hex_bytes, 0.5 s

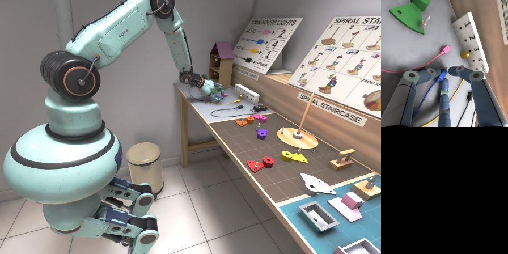R 175 373 986, 77 58 28, 57 -41 -72, 19, tips 0 -17 146, 15 9 146, -15 9 146. Base. Camera 391, 1 51 86, 100 -1 0

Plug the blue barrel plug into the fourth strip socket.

7FE7F6800800800800EF980085A7EC79F7D07EF8647CF7ED800800800
